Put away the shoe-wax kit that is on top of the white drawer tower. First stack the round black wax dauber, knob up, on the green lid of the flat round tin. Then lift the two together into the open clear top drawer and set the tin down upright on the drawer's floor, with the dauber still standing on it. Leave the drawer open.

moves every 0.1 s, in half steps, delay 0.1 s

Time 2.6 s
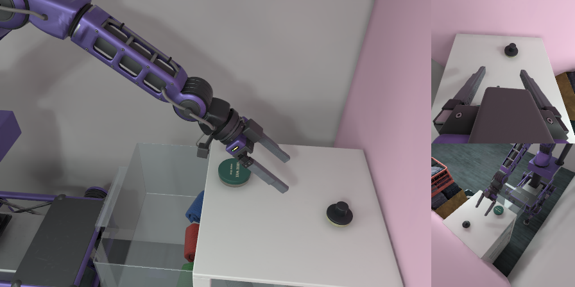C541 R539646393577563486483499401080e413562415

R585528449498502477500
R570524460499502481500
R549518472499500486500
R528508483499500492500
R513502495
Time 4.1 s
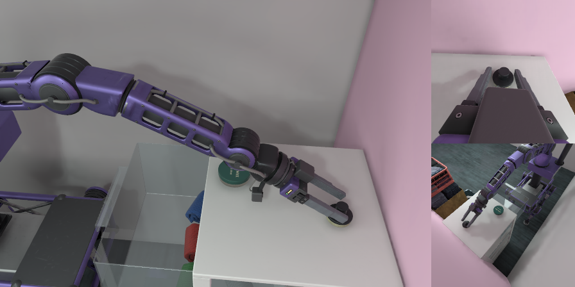C541 R567657382586549485483500401052e429599405

hold
hold
R500500500500500500461
hold
hold
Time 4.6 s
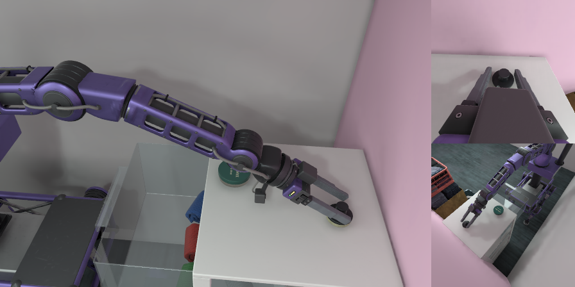C541 R568658382586549485483500401045e430603405

hold
hold
hold
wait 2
R489482504
R475462512
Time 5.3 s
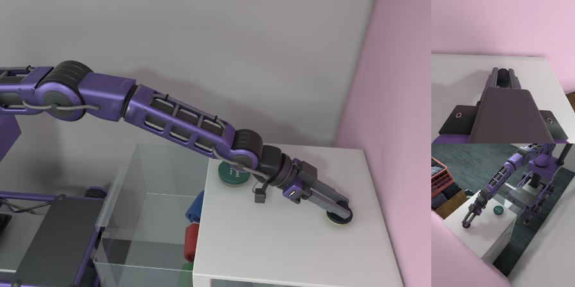C541 R568658382586549485483500401023e430603405

R453448527500498500500
R431456538500496500500
R415472546500494500500
R408492551501494502500
R407504554501494502500
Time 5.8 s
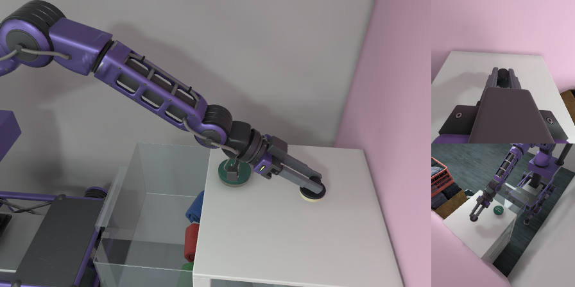C541 R551647391587548488486500401023e421576408

R406504556500494500500
R405504554500494500500
R407504554501494502500
R413502552501494502500
R420502547501494502500
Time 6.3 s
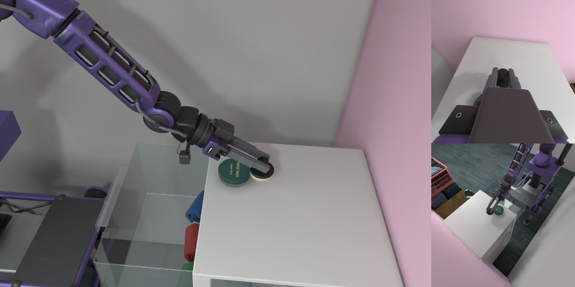C541 R528648404587548492491500400023e408557414

R437504538500494500500
R458504525500496500500
R481502512
R495500504
hold
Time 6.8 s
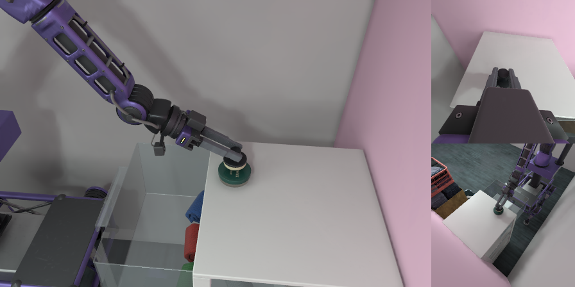C541 R513648413588548496495500400023e401550417

hold
R501510497
R502520493
R502522495
R501516497
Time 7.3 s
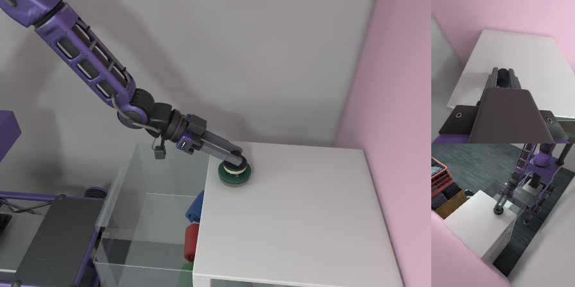C541 R514651412587548496495500400023e403551416

R499510498
R499506498500500500540
R499506498501500502540
R499504498501500502540
R500498500500500500540
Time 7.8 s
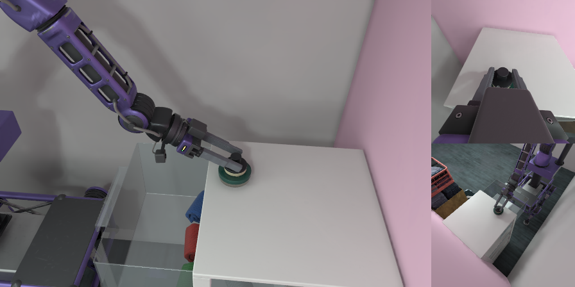C541 R514653412587549496495500400047e404552416

hold
hold
hold
hold
R498502501501500508500
R496504501500500517500
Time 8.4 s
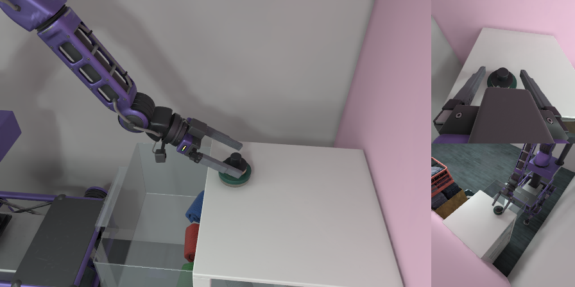C541 R514653412587549496495500400080e404552416

R496506501500500528500
R495510504501500534500
R493508503501500536500
R491508506502500538500
R493508503502500538500
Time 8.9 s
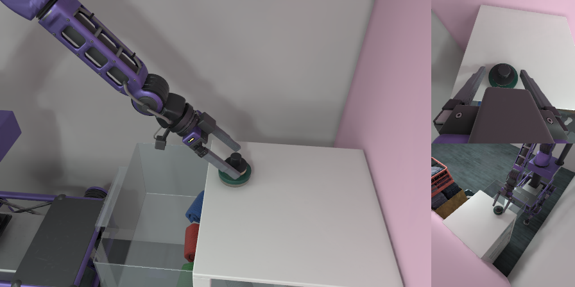C541 R512655413570571497495500400080e402550417

R491508504502502538500
R490508502505508535500
R493506503508516531500
R493506503509522529500
R491504504508526527500
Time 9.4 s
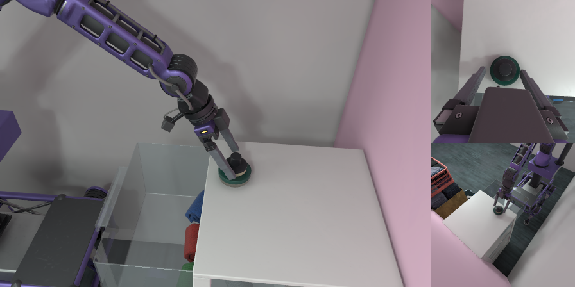C541 R510656413543590496487502401080e406554420

R493504503508526525500
R493504503508526525500
R493506503508528525500
R493504503508528525500
R493504505508526525500
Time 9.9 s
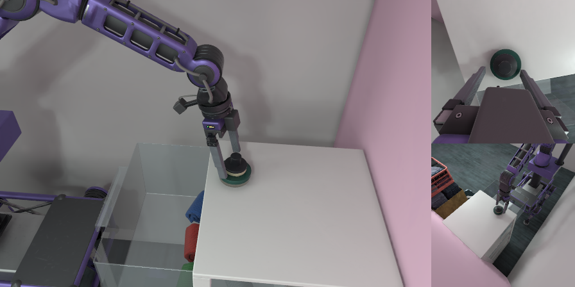C541 R508657414520598495461503408080e413562424

R493506505510526524500
R493510505508522520500
R494514502506516515500
R496524501504510509500
R498532501
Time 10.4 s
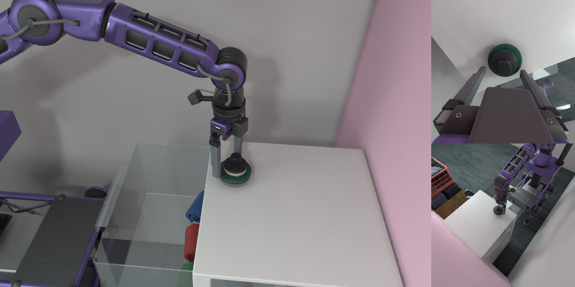C541 R506660415501600500444500417080e421573423

R501524502500500500500
hold
hold
hold
R510502492
R519502484
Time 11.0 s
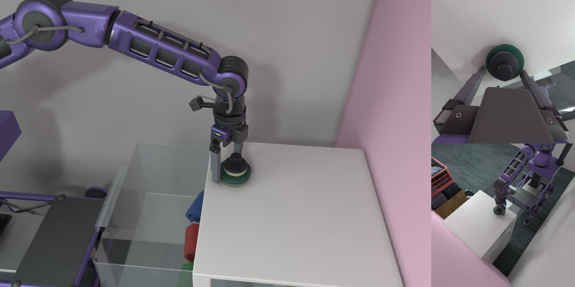C541 R506664415500600500443500418080e422576422

R521502483
R518500486
R512500491
hold
hold
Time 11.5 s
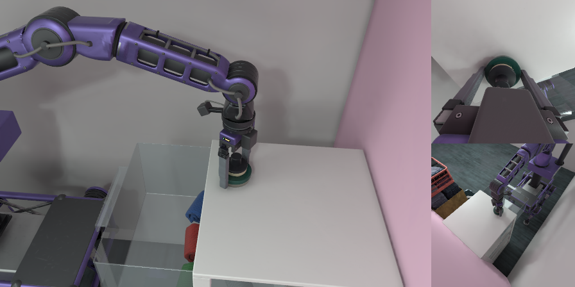C541 R511664412500600500443500418080e425582420

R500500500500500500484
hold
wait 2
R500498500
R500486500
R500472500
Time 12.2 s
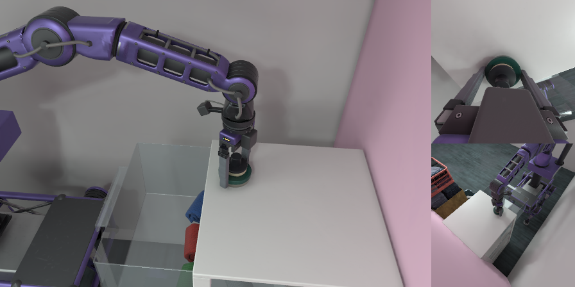C541 R511664412500600500443500418078e425582420

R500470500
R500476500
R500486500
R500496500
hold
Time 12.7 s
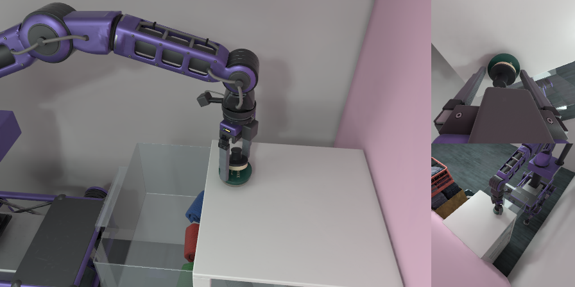C541 R511658412500600500443500418079e424580420

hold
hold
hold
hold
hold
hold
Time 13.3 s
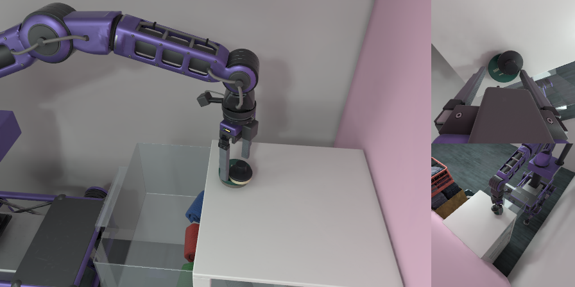C541 R511658412500600500443500418078e424581420

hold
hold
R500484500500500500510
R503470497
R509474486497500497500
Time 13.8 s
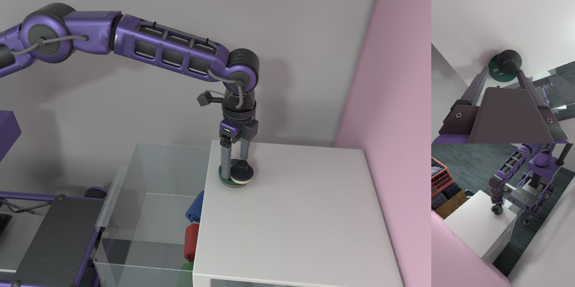C541 R511658412500600500443500418065e424580420

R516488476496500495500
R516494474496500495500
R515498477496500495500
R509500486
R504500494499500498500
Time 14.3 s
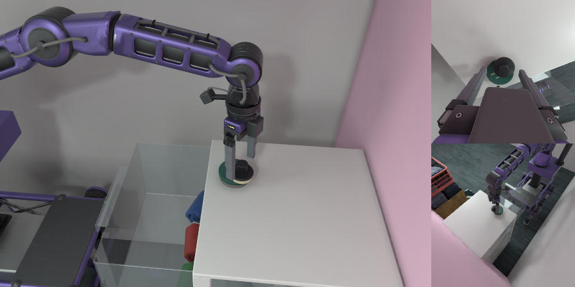C541 R514653407504600497443500418074e425582418

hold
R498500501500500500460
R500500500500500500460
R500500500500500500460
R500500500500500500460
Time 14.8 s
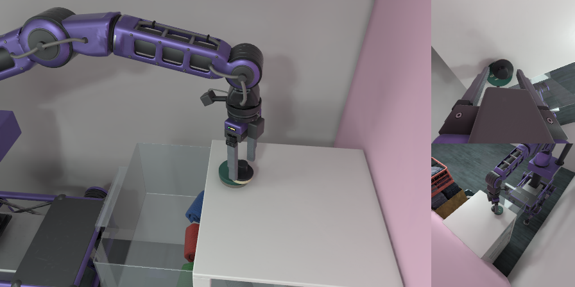C541 R515653406504600497443500418056e425582418

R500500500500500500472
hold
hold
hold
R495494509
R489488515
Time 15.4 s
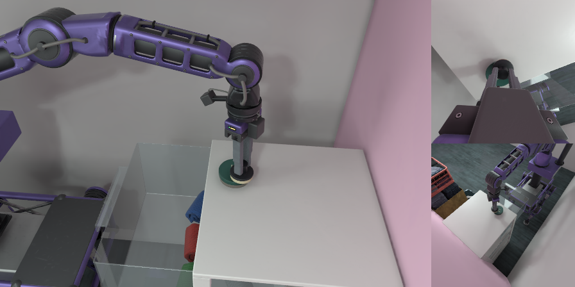C541 R514653406504600497443500418023e425582418

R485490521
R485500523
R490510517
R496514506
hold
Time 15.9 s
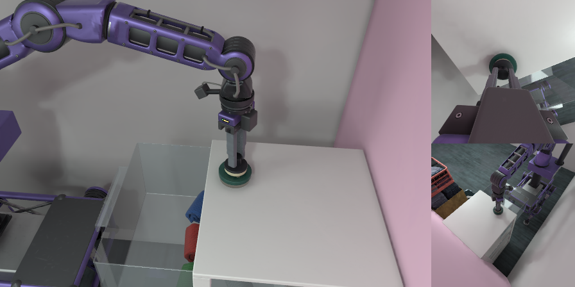C541 R511653411504600497443500418023e422576421

R501504502500500500540
R501504502500500500540
R500502500500500500540
R499498498500500500535
hold
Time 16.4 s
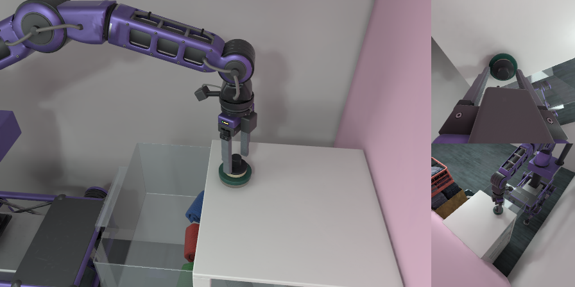C541 R511654411504600497443500418067e422576421

R500500500
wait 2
R488510509503500503500
R478522515504500505500
R478532515504500505500
R482538514504500505500
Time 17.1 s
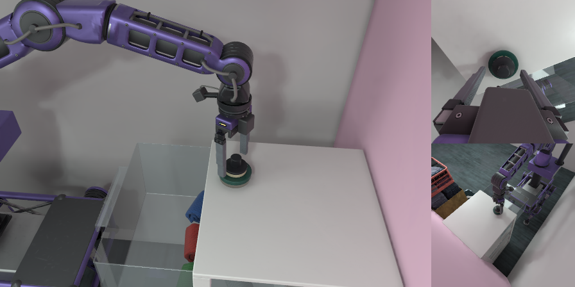C541 R510655412503600498443500418080e422575421

R490536508
R497528503
R500516500
R500506500
hold
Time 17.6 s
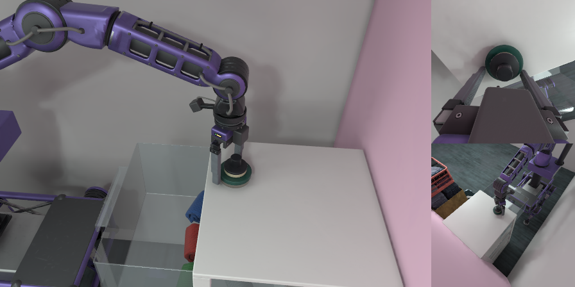C541 R507664414500600500443500418080e422576422

hold
R510500494
R518500486
R520500486
R516500487
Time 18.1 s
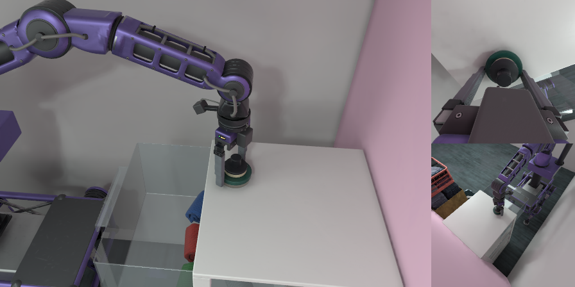C541 R509664412500600500443500418080e423579421

R512500491
hold
hold
R501500502500500500484
hold
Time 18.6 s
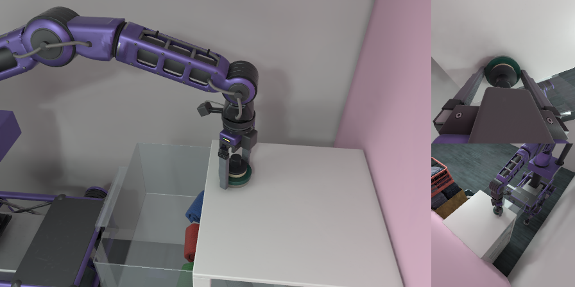C541 R511664411500600500443500418079e425582419

R500500500
hold
R500498500
R500486500
R500474500
R500470500
R500474500
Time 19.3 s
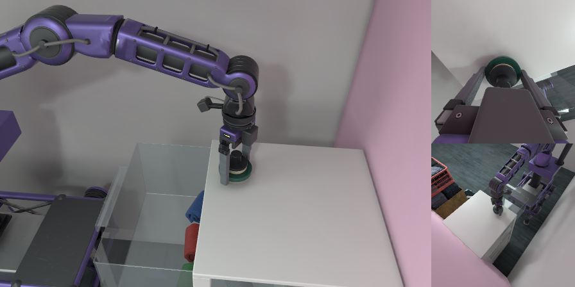C541 R511661411500600500443500418078e425582419

R500486500
hold
hold
R500500500
R497500499
R480500497500508500500
